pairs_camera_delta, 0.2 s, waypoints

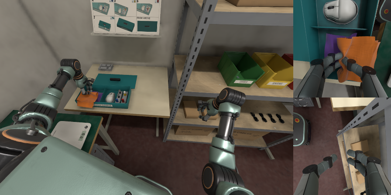R 327 94 695, -11 40 91, 22 -88 42, 24, tips 0 -21 146, 12 20 146, -12 20 147. L -406 -38 816, 2 58 81, -7 81 -58, 0, tips 0 7 143, 12 -6 145, -12 -7 147. Base. Head 22 50. Camera 1490, 0 -64 -77

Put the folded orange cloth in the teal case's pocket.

R: position x=+0 y=+0 z=+0 rotation rx=+0.0 ry=-0.1 rz=+0.0 grip=+1 thumb thumb_x=+0 thumb_y=+0 thumb_z=-1 index index_x=+0 index_y=+1 index_z=+0 middle middle_x=+0 middle_y=+0 middle_z=+0 | L: position x=+2 y=-11 z=+31 rotation rx=+0.4 ry=-0.3 rz=+0.2 thumb thumb_x=+0 thumb_y=-11 thumb_z=-5 index index_x=+0 index_y=+8 index_z=-4 middle middle_x=+0 middle_y=+13 middle_z=-6 | base forward=+0 left=+0 turn_left=+0.0
